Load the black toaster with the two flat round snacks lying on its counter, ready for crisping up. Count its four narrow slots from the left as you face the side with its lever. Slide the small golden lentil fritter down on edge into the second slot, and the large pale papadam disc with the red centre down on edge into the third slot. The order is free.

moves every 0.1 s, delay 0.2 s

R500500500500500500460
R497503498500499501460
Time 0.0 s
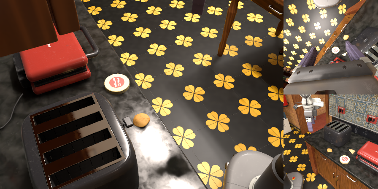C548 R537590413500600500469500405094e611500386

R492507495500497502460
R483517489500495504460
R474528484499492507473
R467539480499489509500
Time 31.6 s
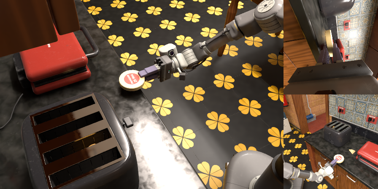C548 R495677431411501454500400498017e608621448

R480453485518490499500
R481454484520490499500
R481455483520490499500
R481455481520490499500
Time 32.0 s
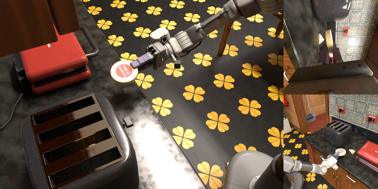C548 R488661426417512446500402479017e604604452

R481456480520489499500
R481456478521489499500
R482457477521489499500
R482457474521490499500
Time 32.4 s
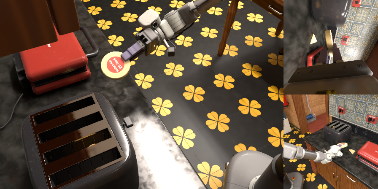C548 R481645420424527441503411455017e597585450

R483459473520490499500
R483460471520490499500
R484461469520490499500
R484463466521490499500
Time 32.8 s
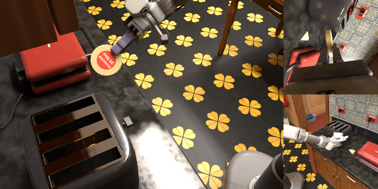C548 R475631411432543441509424435017e588565441

R485465464521490499500
R486468461521490499500
R487471459520490499500
R487475456520490499500
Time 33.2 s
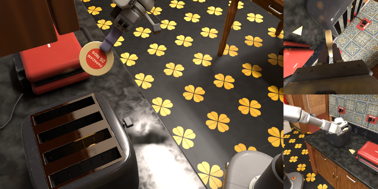C548 R469619399440559446517443420017e581549427

R488479454520490499500
R489484452521490499500
R490490451521490499500
R491496450521490499500
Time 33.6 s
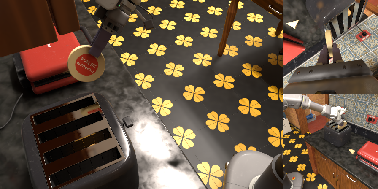C548 R464610381448573456528466410017e574537405

R491502451520490499500
R491509451519490499500
R492514453517491500500
R493518459513494500500
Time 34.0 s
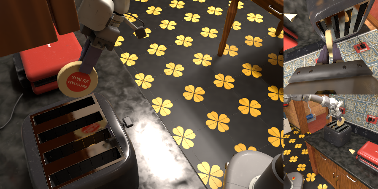C548 R461610366453582468538486409017e570536390

R495518469509496500500
R497514482
R499509491
hold
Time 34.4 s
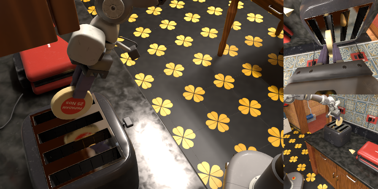C548 R459616353456587477545499411017e566540376

R501501499
hold
hold
hold
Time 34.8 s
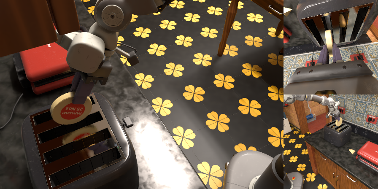C548 R459618351456587478545500411017e565542374

R501503500
R501507500
R501514500
R501520500
R501525500
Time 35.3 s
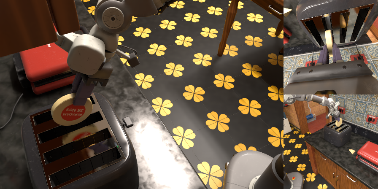C548 R459619351456587478545500411017e565542374

R501528500
R501529500
R500528500
R500525500
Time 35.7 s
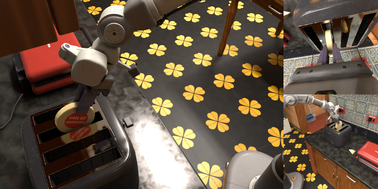C548 R459628351456587478545500411017e563545374

R500521500
R501514500
R501509500
hold
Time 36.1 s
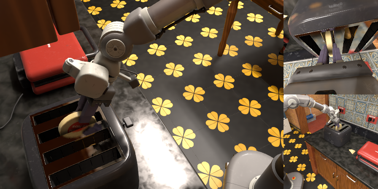C548 R459637351456587478545500411017e561550375

hold
hold
R500500500500499500515
hold
hold
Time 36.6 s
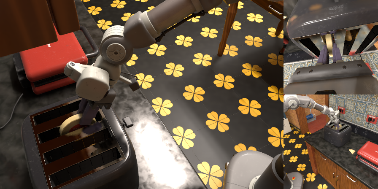C548 R459639351456587478545500411017e561551375

R501499500
hold
hold
R500498500
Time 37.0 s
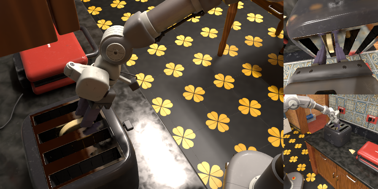C548 R459639351456587477546500411032e561552375

R503492501500500501500
R507484503
R516472508499500502500
R526463513499501503500
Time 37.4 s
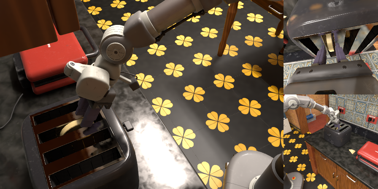C548 R459638351456587477546500411032e561551375

R537460519498501503500
R546462522498500503500
R550468525498500503500
R550474525
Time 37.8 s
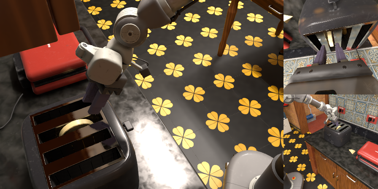C548 R467627355453585477545501411032e568537380

R542482520499499501500
R530489514499499501500
R517495508
hold
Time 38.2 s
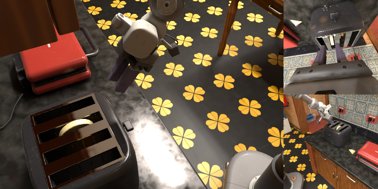C548 R483617364449583475545501411032e582521390

hold
hold
hold
hold
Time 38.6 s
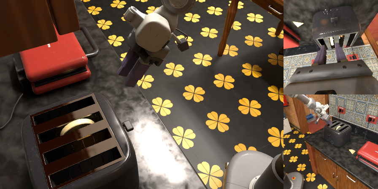C548 R488616366449582474546501411032e585519393

hold
hold
hold
hold
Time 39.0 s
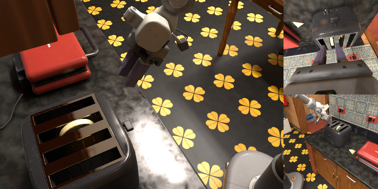C548 R488616366449582474546500411032e585519393

hold
hold
hold
hold
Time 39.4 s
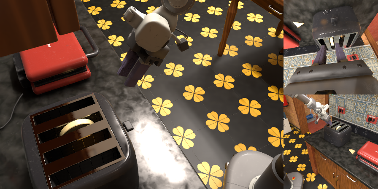C548 R488616366449582474546500411032e585519393

hold
hold
hold
hold
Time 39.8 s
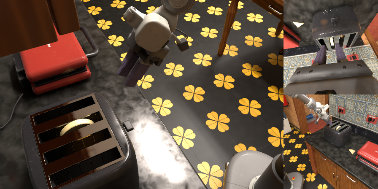C548 R488616366449582474546500411032e585519393

hold
hold
hold
hold
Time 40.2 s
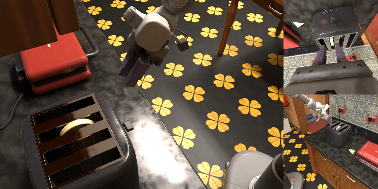C548 R488616366449582474546500411032e585519393

done
